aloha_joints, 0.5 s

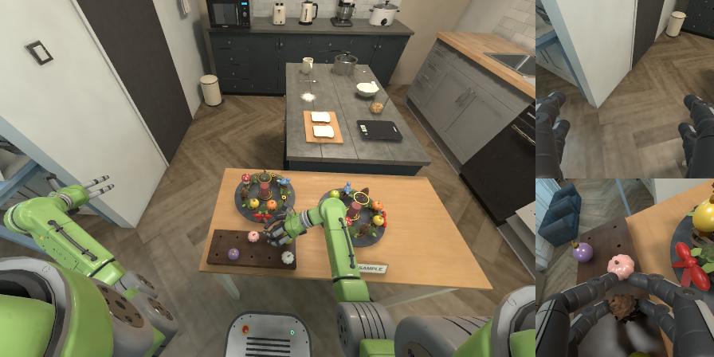R joints -2 -28 67 51 90 -112 59, 421 16 894, -7 79 -61, 93 -16 -33, 10, tips 18 -14 144, 18 12 143, -18 24 147, -18 -23 146. L joints 59 11 25 82 48 -81 86, 492 684 1029, 71 41 -57, 50 -87 0, 126, tips 18 74 147, 18 -74 147, -18 -74 147, -18 74 147. Torso joints 758. Base. Head 3 50. Camera 109 6 1599, 63 3 -77, 5 -100 0
[1.026, 0.196, 0.433, 1.428, 0.842, -1.413, 1.496, 1.00, 0.018, 0.074, 0.147, 0.018, -0.074, 0.147, -0.018, -0.074, 0.147, -0.018, 0.074, 0.147, -0.038, -0.493, 1.162, 0.894, 1.562, -1.962, 1.025, 0.08, 0.018, -0.014, 0.144, 0.018, 0.012, 0.143, -0.018, 0.024, 0.147, -0.018, -0.023, 0.146, 0.758, 0.000, 0.000, 0.000, 0.050, 0.881]

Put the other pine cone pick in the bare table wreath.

[1.025, 0.196, 0.431, 1.427, 0.840, -1.409, 1.494, 1.00, 0.018, 0.074, 0.147, 0.018, -0.074, 0.147, -0.018, -0.074, 0.147, -0.018, 0.074, 0.147, 0.038, -0.530, 1.256, 0.992, 1.572, -1.988, 1.220, 0.07, 0.018, -0.013, 0.144, 0.018, 0.011, 0.142, -0.018, 0.011, 0.143, -0.018, -0.011, 0.143, 0.759, 0.000, 0.000, 0.000, 0.049, 0.881]
